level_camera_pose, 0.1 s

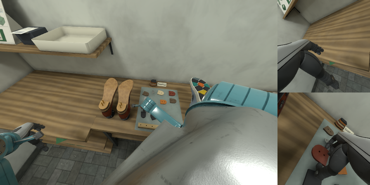R 48 628 395, -9 100 2, 25 0 97, 35, tips 15 12 111, 15 81 112, 6 43 74. L -426 442 118, 0 100 0, 67 0 -74, 96, tips 15 12 123, 21 -106 124, 4 -106 125. Base. Head -42 49. Camera 629, 0 76 65, 100 0 0
R512657349491600502525500597035t500500500i500500500m500500500 L393611279500600500567500426096t500500500i500500500m500500500 B500500500 E500500

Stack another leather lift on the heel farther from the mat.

R512660349492600502525500597029t501505496i501495496 L393611280500600500567500426096 E501500
